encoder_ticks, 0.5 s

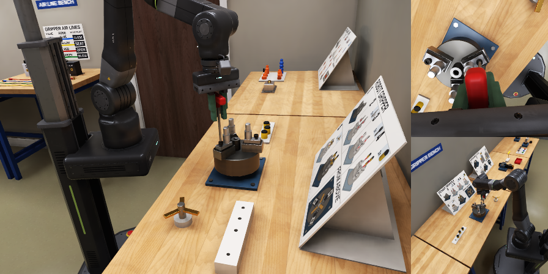R joints 29 27 85 0 68 -140, 438 -280 205, 0 0 -100, -93 -36 -1, 17. Torso joints 482. Base. Camera 459 -1055 495, -7 91 -41, 100 4 -8
2374,2351,3015,2050,2823,454,17,482,0,0,2048

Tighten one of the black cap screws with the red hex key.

2372,2358,3020,2049,2811,915,0,482,0,0,2048
